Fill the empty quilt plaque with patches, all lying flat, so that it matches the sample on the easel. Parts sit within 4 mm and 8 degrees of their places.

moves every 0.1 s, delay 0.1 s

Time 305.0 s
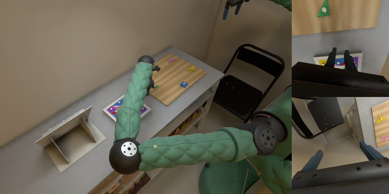C549 R634653563502600500420502440110e752640546 L499713446502600497545497411024e485653321

L542499535500506500500e497483551
L541498535500506500500e499484552
L541498534500505500500e500484552
L540498533501505500503e501486552
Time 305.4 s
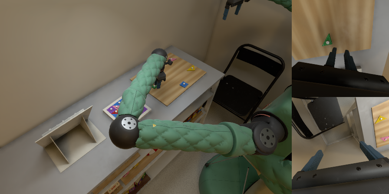C549 R634653563502600500420502440110e752640546 L516713461501600497537497407024e483645340

L541498534501506499500e503487554
L541499535500506499496e506488556
L540500535500506500500e508490556
L539500534501506500500e509492555
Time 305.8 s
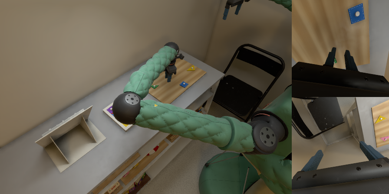C549 R634653563502600500420502440110e753640546 L533713476501600497530496405024e485638361

L540500534501506500500e511493555
L540499534501505500500e513495555
L540499533500505499500e515497554
L540498533500506499504e517497552
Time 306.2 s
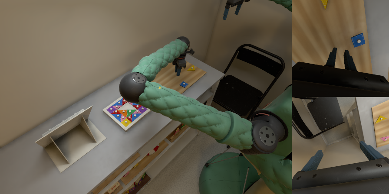C549 R634654564501600500420501440110e753640546 L549714490500600497522497403023e490634382

L536498530501506500500e517499548
L533498528501505500500e517500544
L529498525501504500497e516501539
L526499522500503500500e515503535
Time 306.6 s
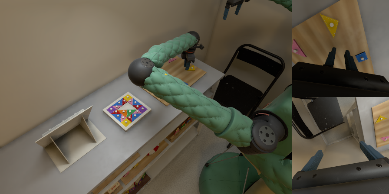C549 R634653564501600500420501440110e753639546 L565713504500600497514497401027e497632401

L521498518500503500500e513503530
L518499515501503499500e511504525
L514504511
L510509507500501500500
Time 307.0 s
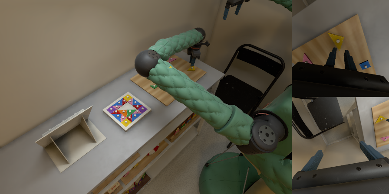C549 R634653564501600500420501440110e752639546 L574713513501600497510497401024e502631412

L506513504500501500500
L503515501
L501514499
L500510499
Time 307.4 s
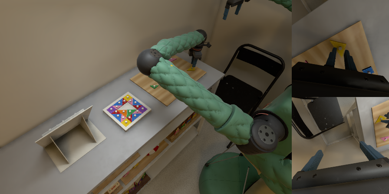C549 R634654564501600500420501440110e752639546 L577719515501600497508496400024e504634416

L501508499
L501509499
L500507499
L499505498
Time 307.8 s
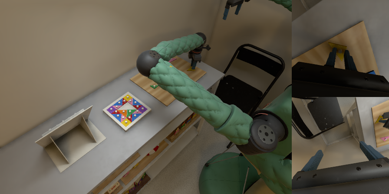C549 R634653564501600500420501440110e753639546 L578723515501600497508497400024e503636418

L499502498
hold
hold
L500498499500500500496
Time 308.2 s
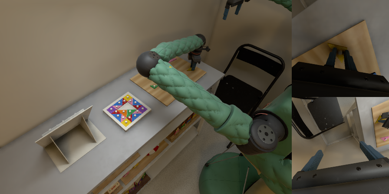C549 R634653564501600500420501440110e753639546 L577725515501600497508497400024e503637418

hold
L500498499500500500496
hold
L500499499500500500496
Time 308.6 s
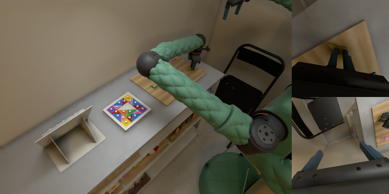C549 R634654564501600500420501440110e753639546 L577725515501600497508497400017e503637418

hold
L500499499501500500497
hold
hold
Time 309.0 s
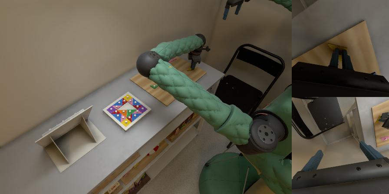C549 R634654564501600500420501440110e753639546 L577725515501600497508497400011e503637418

L500498498500500500497
hold
hold
L500499499
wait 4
L499499498
hold
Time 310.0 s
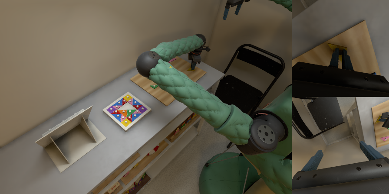C549 R634653564501600500420501440110e753639546 L577725515501600497508497400011e503637418

L499499498
hold
hold
L500493499e503498504
L499486499
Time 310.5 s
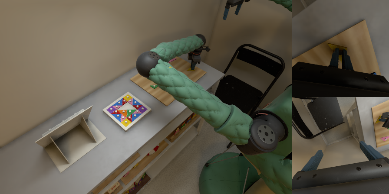C549 R634654564501600500420501440110e753639546 L577725515501600497508497400011e503637417

L498478498500501500500
L497474496
L494475493500503500500
L490482490500505500500
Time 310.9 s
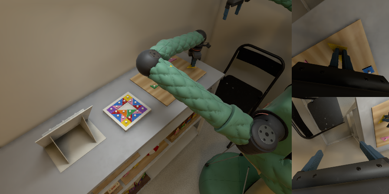C549 R634654564501600500420501440110e753639546 L576716514501600497507497400011e503633415

L484490486500507500500
L480495482500508500500e490505482
L475498477500510500500e486507477
L472499474500513500500e484509472
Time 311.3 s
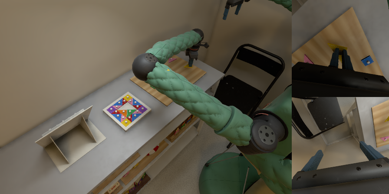C549 R634654564501600500420501440110e752639546 L569713508500600497497497400011e499633408

L467499470500515500500
L463500467500516500500
L460499465500518500500e481515458
L459500464500518500500e483514456
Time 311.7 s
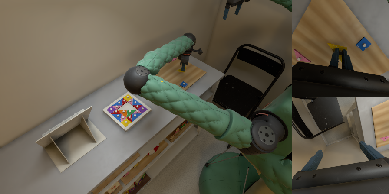C549 R634653564501600500420501440110e753640546 L555713496500600497475497403011e491637392

L459499463499519501500e485515455
L458498462499519501500e486517453
L458498463500519500500e488517452
L457498463500518500500e490517453
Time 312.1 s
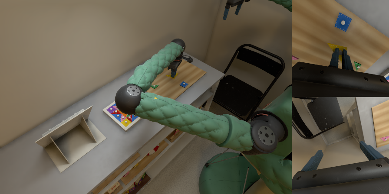C549 R634653564501600500420501440110e753640546 L538713481499600497450497414011e485642371

L457499463500519500500e493518454
L458499463499519500500e495518455
L459499464499519500500e497518456
L459498464500519501500e499517457
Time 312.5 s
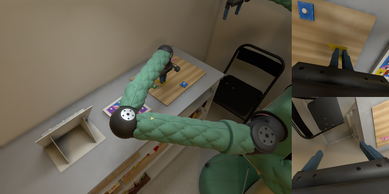C549 R634653563501600500420501440110e753640546 L521713467498600497428497430011e482649349

L459498464500518501500e500517458
L459498463500518500500e502517459
L459499463499518500500e504516461
L460499463499519500500e505516464
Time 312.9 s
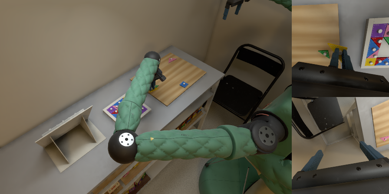C549 R634653563501600501420501440110e753639546 L503713452498600499412498452011e482656329

L461498465500518501500e506515467
L462498467500517501500e506514470
L467499470500515501500e505514476
L472499474500514500500e505510481
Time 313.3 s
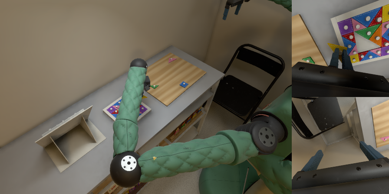C549 R634653563502600501420502440110e752640546 L487713437497600499403497475011e485663312

L475499477499512500500e504507485
L479500481499509501500e503506490
L485502486500507501500
L489507490500505501500
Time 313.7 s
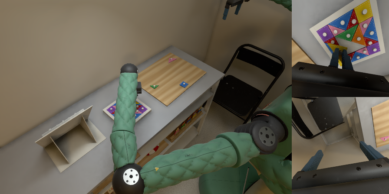C549 R634653563502600501420502440110e752639546 L477714428497600499400497491011e488667303

L494511494500504500500
L497512497
L500511498
L501508499
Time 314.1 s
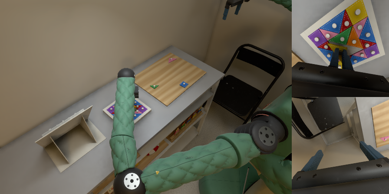C549 R634653563502600501420502440110e752640546 L474719426497600500400497496011e489669300

hold
hold
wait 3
L502498501
hold
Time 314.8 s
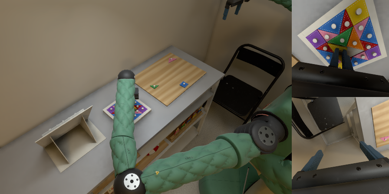C549 R634653563502600501420502440110e752640546 L474721426497600499400497495011e489670300

hold
L502498500
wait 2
L501499500
L501501500
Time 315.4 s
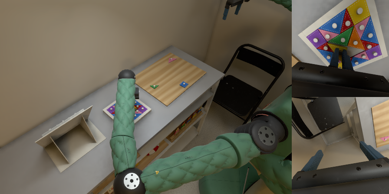C549 R634653563502600501420502440110e752640546 L474721426497600500400497495011e489670300

L501502499
L501502499
L502502500
L502501500
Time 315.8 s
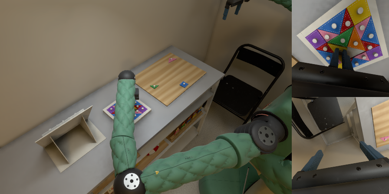C549 R634653563502600501420502440110e752640546 L474722426497600500400497495011e489670300

hold
hold
hold
L502499500
hold
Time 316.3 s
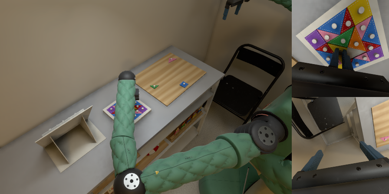C549 R634653563502600501420502440110e752640546 L474723426497600500400497495011e489670300

L502499500
L502499499
hold
hold
hold
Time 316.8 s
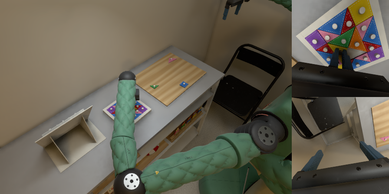C549 R634653563502600501420502440110e752640546 L475723426497600500400497496011e489670300

L502499500500500500508
hold
hold
hold
L501498500
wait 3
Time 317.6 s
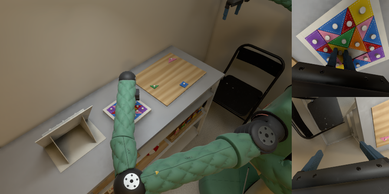C549 R634653563502600501420502440110e752640546 L475723426497600500400497496019e489671300

L501493500
L501487500
L502481501500499501500
L502477502
L504479505500498500500
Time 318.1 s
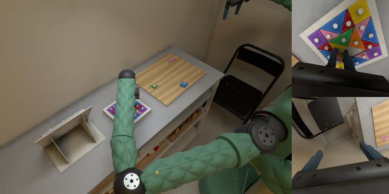C549 R634653563502600501420502440110e753640546 L475719427497600500400497495019e489670300

L505484507500496500500
L507490510500494500500e495489517
L509495513500493500500
L512498517500492500500
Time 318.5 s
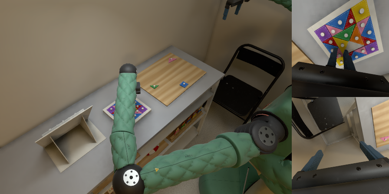C549 R634653563502600501420502440110e753639546 L476713430497600499401497490019e488667303

L514499521500490500504
L516498524500488500500
L517498527500486500500
L519498530500485500500e492486535
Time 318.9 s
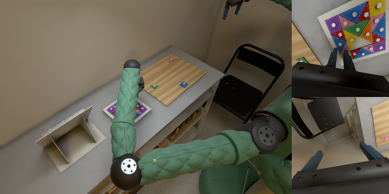C549 R634653563502600501420502440110e753639546 L481713438497600499403497476022e485664311

L521498533500484500500e493484538
L523498535500483500500e493485541
L524499536500482500500e494487544
L523499537501481500503e495487544
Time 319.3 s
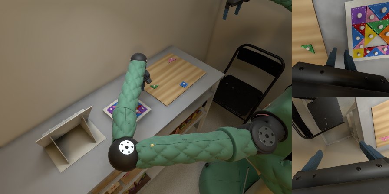C549 R634653563502600500420502440110e752639546 L491713453498600497413497451023e482656329

L523499537501481500500e497488545
L523498537500482500500
L523498536500482500496
L522498536500482500500
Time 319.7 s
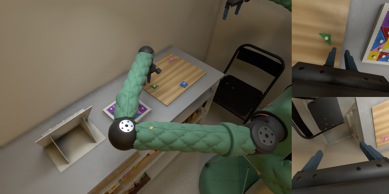C549 R634653563502600500420502440110e752640546 L500713469498600497429496430026e481651346

L523498537501481500500e502489547
L523498536501481500500e504489547
L523498536501482501500e505490546
L523499535500482500500e506493547
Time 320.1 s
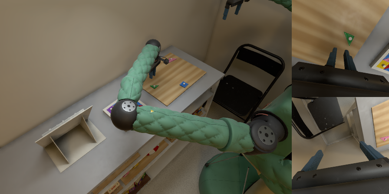C549 R634653563502600500420501440110e753639546 L508713483499600497448497415022e482647359

L523499537500482500500e508493548
L522499536501482500500e510495546
L523499537501481500500e511495547
L522498536501481500500e512495546
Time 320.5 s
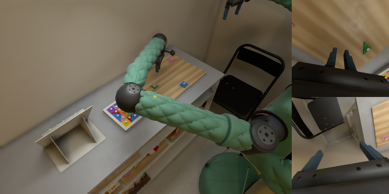C549 R634654564502600500420501440110e753640546 L517713498500600496472496404022e485644376

L522498535500482500504e513496545
L522498535500481500500e515498546
L522498535501481500500e516498544
L521498534501482500497e517498542
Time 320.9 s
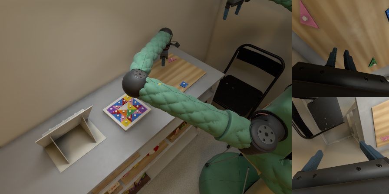C549 R634654564501600500420501440110e753639546 L526713513501600496499496400026e491640393

L520499533501484500500
L519499530501485500500
L517499527500486500500
L515498523500488500500
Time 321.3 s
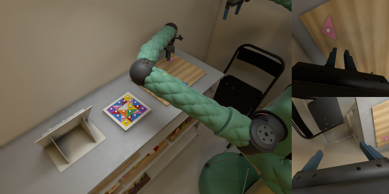C549 R634654564501600500420501440110e753639546 L535713527501600497523496403023e497639408

L513498520501489500500e515501528
L510498517501491500500
L508499514501492500500
L506504510500494500500
